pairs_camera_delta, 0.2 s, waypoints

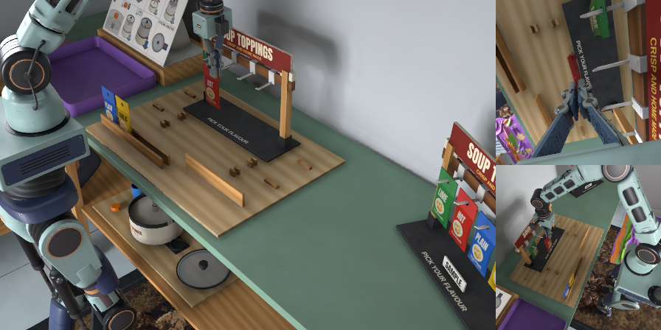R -93 -272 1757, 2 80 60, 74 -42 53, 1. Base. Camera 1050, 0 -80 -59

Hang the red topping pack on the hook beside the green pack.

position x=+11 y=-5 z=+9 rotation rx=+0.5 ry=+0.3 rz=-0.4 grip=-1 | base forward=+0 left=+0 turn_left=+0.0
